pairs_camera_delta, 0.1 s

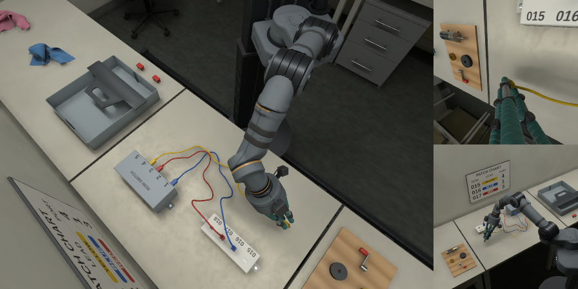R 217 240 792, 49 63 60, -87 36 34, 18. Base. Camera 899, -2 -48 -88

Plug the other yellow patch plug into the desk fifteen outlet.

position x=-16 y=+10 z=-9 rotation rx=-0.7 ry=-9.1 rz=-0.8 grip=-9 | base forward=+0 left=+0 turn_left=+0.0
